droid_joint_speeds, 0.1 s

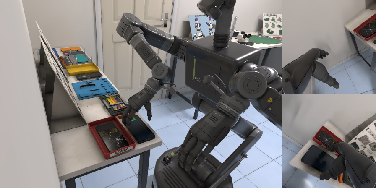R joints 124 15 -114 119 -115 75 -67, 457 -4 841, 0 0 -100, 100 -5 0, 91, tips 15 -6 124, 24 100 126, 6 101 125, -10 40 66, -22 39 59. L joints 69 68 -32 128 68 -96 47, 453 302 939, 0 0 -100, -100 0 0, 96, tips 15 12 123, 21 -106 124, 4 -106 125, -13 -107 122, -28 -104 102. Torso joints 171. Base. Camera 815 553 1341, -47 -73 -49, -85 52 6

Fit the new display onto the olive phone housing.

[-0.07, -0.03, -0.05, 0.01, -0.10, 0.00, 0.08, 0.06, 0.003, -0.018, -0.004, 0.000, 0.000, 0.000, 0.000, 0.000, 0.000, 0.000, 0.000, 0.000, 0.000, 0.000, 0.000, 0.00, 0.00, 0.00, 0.00, 0.00, 0.00, 0.00, 0.00, 0.000, 0.000, 0.000, 0.000, 0.000, 0.000, 0.000, 0.000, 0.000, 0.000, 0.000, 0.000, 0.000, 0.000, 0.000, 0.000, 0.000, 0.000, 0.00]
